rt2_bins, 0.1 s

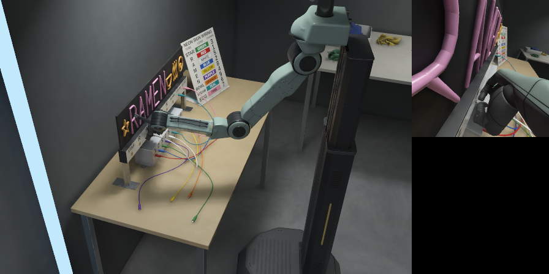R 750 -34 1009, 42 -10 -90, -17 -99 3, 0, tips 22 43 128, 25 67 132, 8 54 76, -14 51 68. Base. Camera 230 1709 2305, 11 -80 -59, -99 -14 0

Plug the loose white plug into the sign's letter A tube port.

0 128 128 128 128 128 128 255 128 128 128 128 128 128 128 128 128 128 128 128 128 128 128
